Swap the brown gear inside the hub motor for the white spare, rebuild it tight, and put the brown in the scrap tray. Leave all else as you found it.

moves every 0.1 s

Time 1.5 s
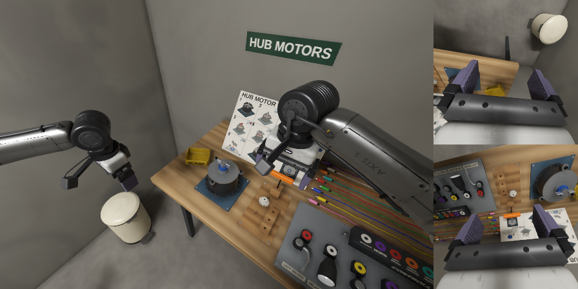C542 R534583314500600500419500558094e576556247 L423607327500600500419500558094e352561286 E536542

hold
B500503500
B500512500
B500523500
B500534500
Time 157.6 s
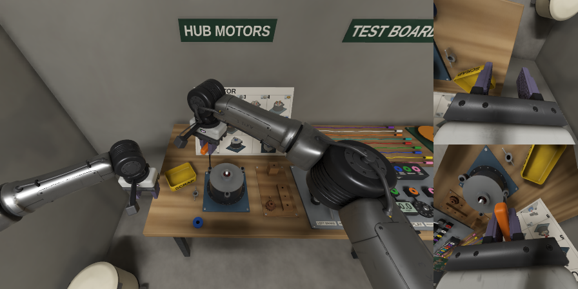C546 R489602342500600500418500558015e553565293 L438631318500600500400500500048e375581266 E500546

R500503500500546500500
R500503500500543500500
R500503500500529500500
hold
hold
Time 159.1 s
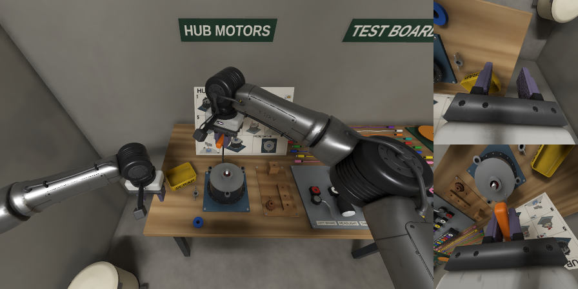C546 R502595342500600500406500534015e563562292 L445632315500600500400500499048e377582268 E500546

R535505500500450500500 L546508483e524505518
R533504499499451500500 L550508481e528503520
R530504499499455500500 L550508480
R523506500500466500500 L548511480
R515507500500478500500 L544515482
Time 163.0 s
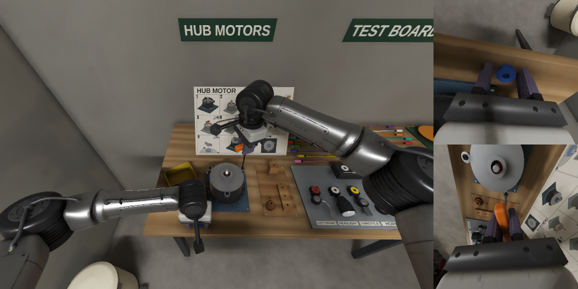C546 R518602342500600500459500591015e580565289 L479652302500600500400500500043e401595281 E500546

hold
L500500499500500500461
hold
hold
R500501500499501500500
R500501500499497500500
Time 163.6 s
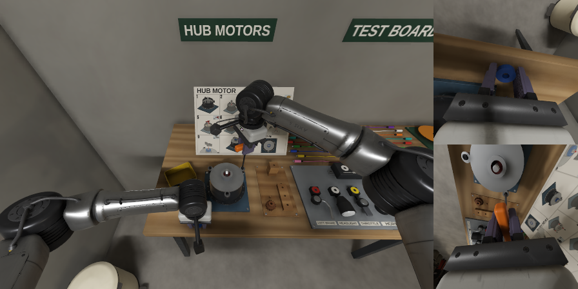C546 R518602342500600500458500591015e580565289 L479652302500600500400500500034e401595281 E500546

R500499500500492500500 L500499500
R501490500500494500500 L500489500e499490502
R504480501500499500500 L500477501
R512477505500504500500 L504466507
R521483508500509500500 L509459512
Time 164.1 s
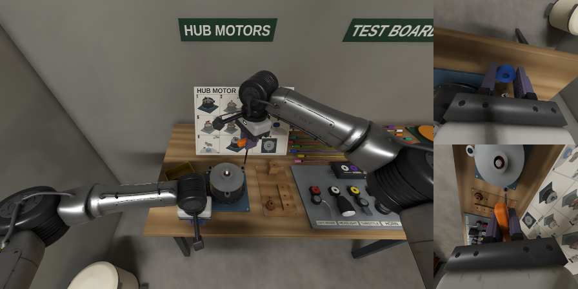C546 R521596343500600500454500589015e581562289 L480643303500600500400500499034e401590282 E500546

R533494511500514500500 L517459519
R541505514500518500500 L522463526
R545514515500519499500 L525468531
R544518515500519499500 L526471533
R540523513500518500500 L527472534e535480509
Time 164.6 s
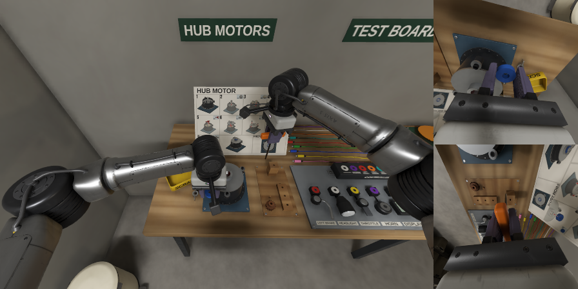C546 R542599351500600500485500599015e590564286 L491624318500600499400500500034e415580288 E500546

R534526511500515500500 L527473533
R521525507500509500500 L524478530
R509522503500504500500 L520484525
R502515501 L513496517
R500508500 L507506509
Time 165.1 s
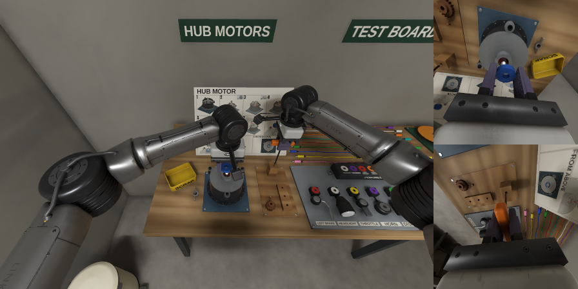C546 R552612354500600499501501600015e594571284 L503614333500600499400500499034e433573291 E500546

R499503500 L502510503
L500508501
hold
hold
hold
hold
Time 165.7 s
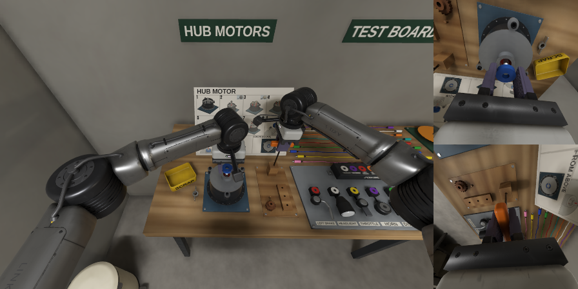C546 R552613354500600499501501600015e594571284 L504617334500600500400500500034e434575291 E500546

L500501500
hold
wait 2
R500501500
R500503500 L500502500
R501510500 L500508500
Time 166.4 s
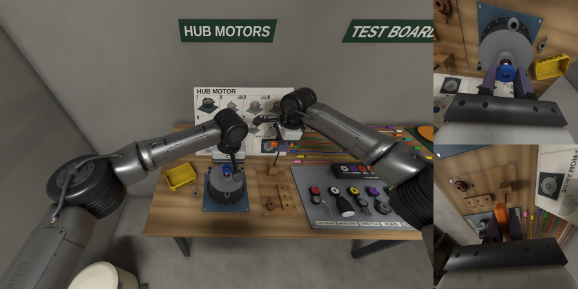C546 R552613354500600499501501600015e594571284 L504618334500600500400500500034e434575291 E500546

R501517500 L500512500
R500522500 L500512500
R500523500 L500510500
R500520500 L500507500
R500516500 L500504500
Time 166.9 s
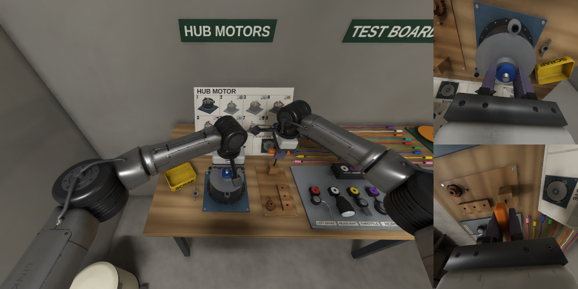C546 R552624354500600499501501600015e594577284 L504623334500600500400500500034e434579291 E500546

R500511500 L500502500
R500507500
hold
hold
hold
R500500500501500500510 L500500500500500500510
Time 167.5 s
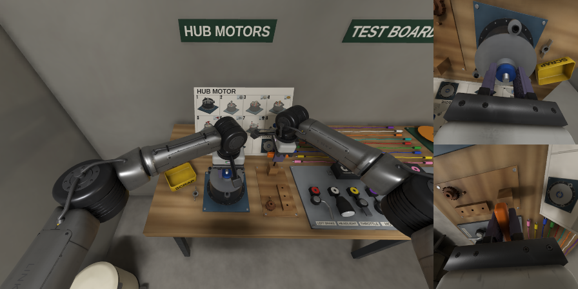C546 R552627354500600499501501600015e594578284 L504624334500600500400500500034e434579291 E500546

R500500500501500500507 L500500500500500500507
hold
hold
hold
hold
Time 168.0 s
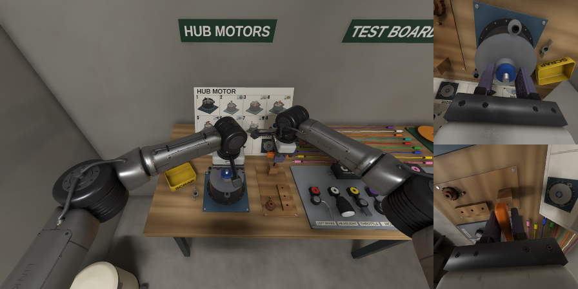C546 R552627354500600500501500600022e595578284 L504624334500600500400500500041e434579291 E500546

R500495500 L499495500
R500484500 L499484500
R500472500500499500500 L493480499
R501464500 L484485498
R506466497499497500500 L472495495
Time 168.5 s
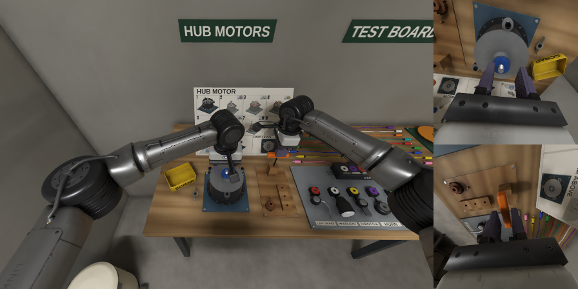C546 R552616354500600500500500600022e595573284 L500617333500600500400500499041e430576291 E500546

R513475492499492500500 L460508493e460502495
R521487487500488500500 L455520492e455506492
R528495484500485500500 L456526492
R532500483500484500500 L465533494
R532500483500483500500 L476540496
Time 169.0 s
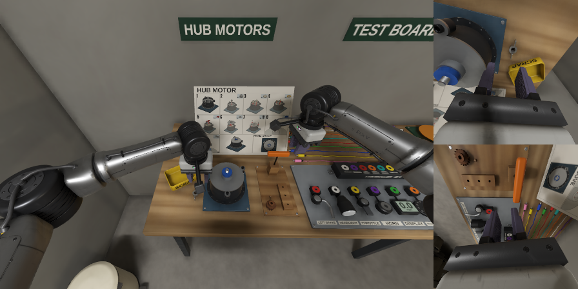C546 R565608347500600500477500597022e607570278 L478627329500600500400500499041e409580287 E500546

R532502483500483500500 L487541497
R532501482499483500500 L494533499
R532501482499483500500e524498479 L499522500
R532501483500483500500 L500513501
R532501483500483500500 L500506501
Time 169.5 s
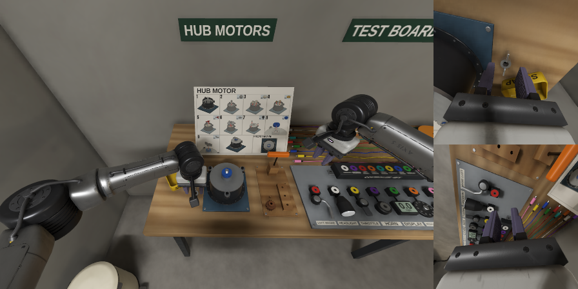C546 R581609339500600500450500586022e621570266 L475643328500600500400500500041e406589285 E500546

R530502483500483500500
R525501486500486500500
R519501490500490500500
R511500495500494500500 L500500500
R504500498
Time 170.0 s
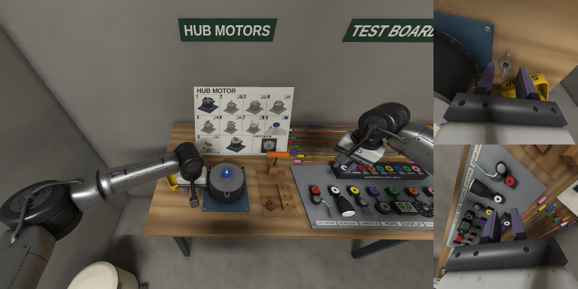C546 R595610331500600500429500570022e629571257 L475644329500600500400500500041e406589285 E500546

hold
hold
hold
hold
L500508500500500500477
L501515500
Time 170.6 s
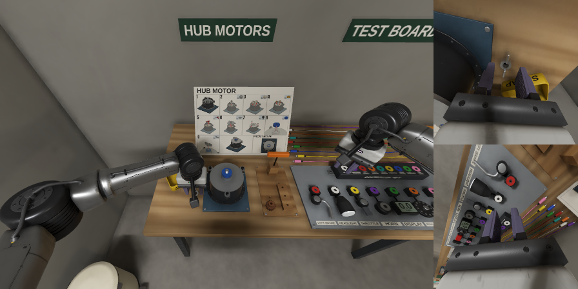C546 R595610331500600500429500570022e629571257 L475645329500600500400500499041e406590284 E500546

L501515500
L500509500
hold
hold
L500500500
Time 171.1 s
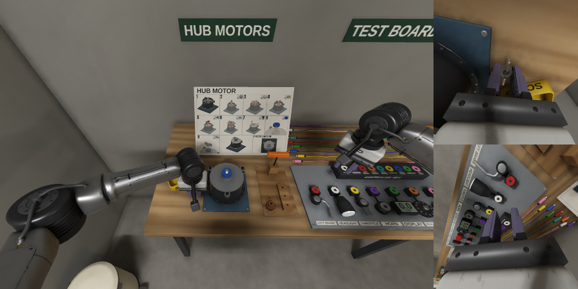C546 R595610331500600500429500570022e629571257 L475650328500600500400500500018e407592284 E500546

hold
hold
L500500500500500500482
hold
hold
hold
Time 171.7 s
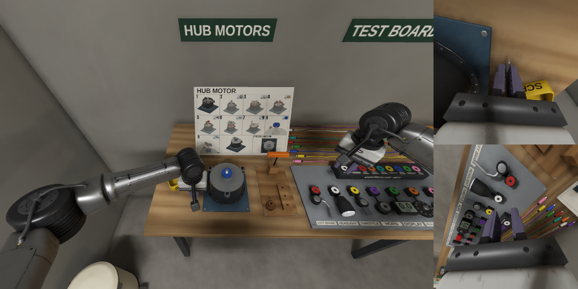C546 R595610331500600500429500570022e629571257 L475650328500600500400500500004e407592284 E500546

hold
hold
L500493500
L500481500
L502467501e497480502
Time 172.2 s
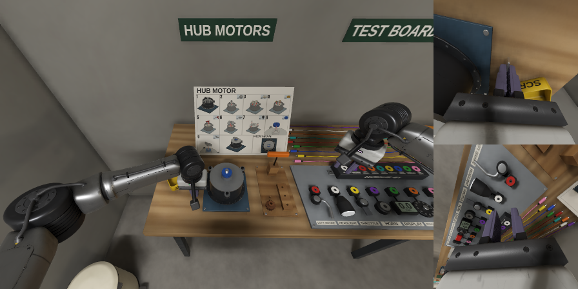C546 R595610331500600500429500570022e629571257 L475646328500600500400500500003e406591284 E500546

L504456502e500474504
L510451502e507473506
L518450502
L528456504
L537465506
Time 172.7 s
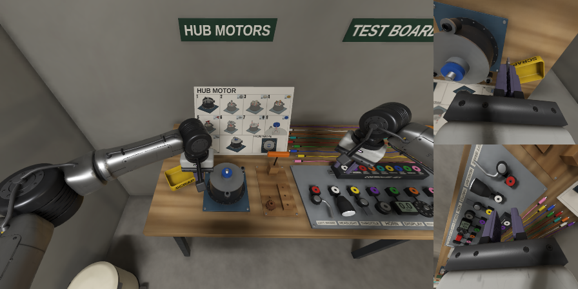C546 R595610331500600500429500570022e629571257 L483621330500600500400500500003e413577288 E500546

L543474507
L544481507
L537489506
L524497504
L512504502
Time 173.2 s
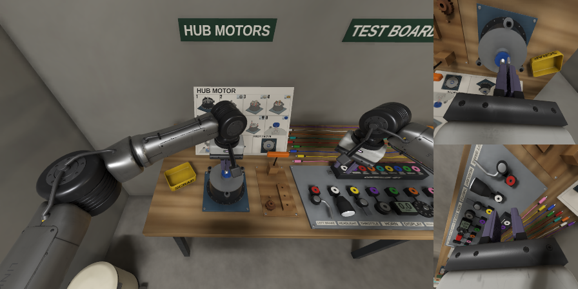C546 R595610331500600500429500570022e629571257 L503612333500600500400500500003e433572291 E500546

L503507500
L500506500
hold
hold
hold
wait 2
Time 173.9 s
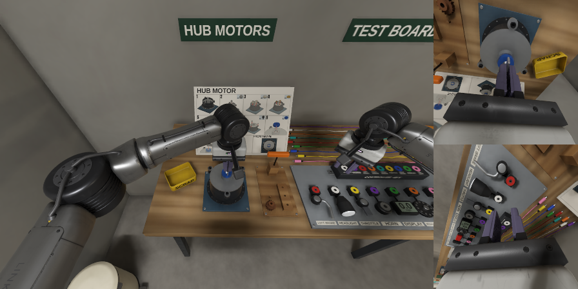C546 R595610331500600500429500570022e629571257 L504614333500600500400500500003e434574291 E500546

L500501500500502500500
L500502500
L499505500500501500500
L499507500e498499500
L500507500e500500500
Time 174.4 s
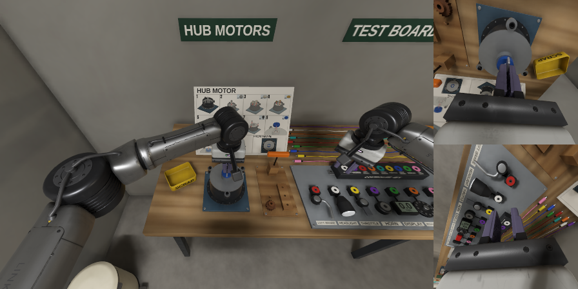C546 R595610331500600500429500570022e629571257 L503616333500600500400500502003e433574291 E500546

L501504500
L500502501
hold
hold
L500501501500500500511
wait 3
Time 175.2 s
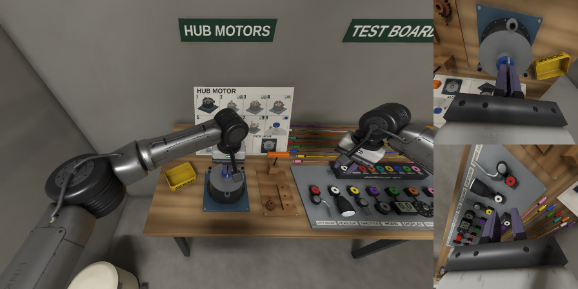C546 R595610331500600500429500570022e629571257 L504617333500600500400500502006e434575291 E500546

hold
hold
L500499499
L500494499500496500500
L497489500500492500500
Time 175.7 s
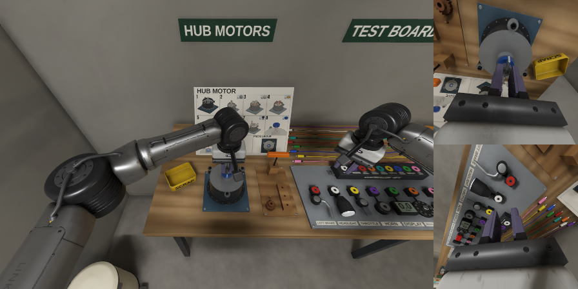C546 R595610331500600500429500570022e629571257 L504616333500600500400500498014e434574291 E500546

L486492498500488500500
L476497496500486500500
L482500496500490500500
L494500498
hold
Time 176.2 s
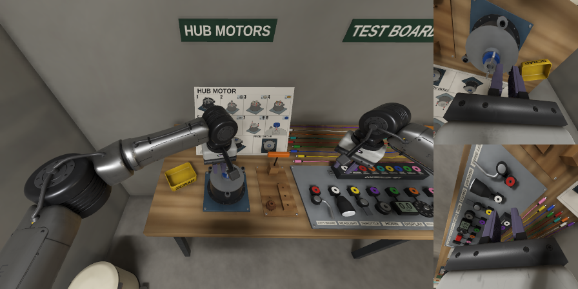C546 R595610331500600500429500570022e629571257 L496614332500600500402500482014e426574291 E500546

hold
hold
hold
L500502501500500500486
L500505501
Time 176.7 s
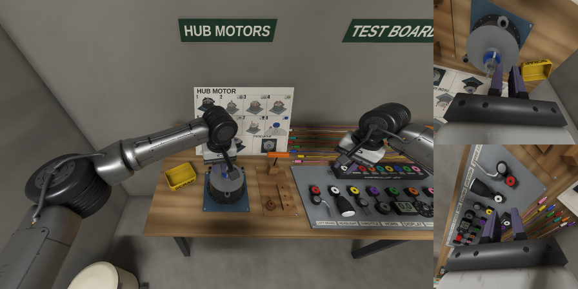C546 R595610331500600500429500570022e629571257 L496615332500600500402500482014e426574291 E500546

L500506500
L500506502
L502504513
L505502524
L512500524
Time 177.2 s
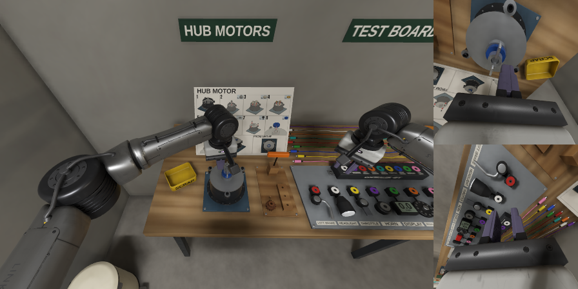C546 R595610331500600500429500570022e629571257 L498617339500600500402500482000e430575291 E500546

L518500517
L522500506
L524500496
L523499485e510496500
L518500476
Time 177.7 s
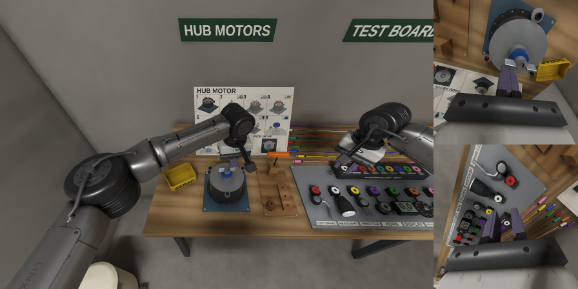C546 R595609331500600500429500570022e629571257 L509617338500600500402500482000e442574291 E500546

L508500471
L500500469
L489501474
L482501481
L477500492
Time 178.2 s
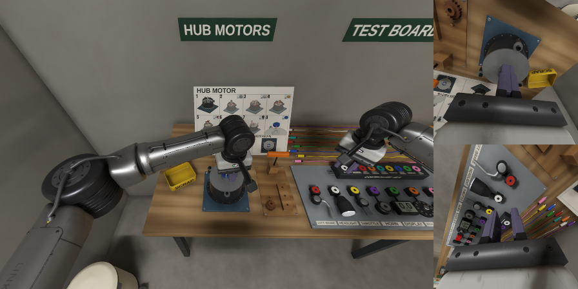C546 R595609331500600500429500570022e629571257 L506617325500600501402500482000e432575291 E500546

L475500502
L477501514
L482500523
L490500529
L498500532e517496502
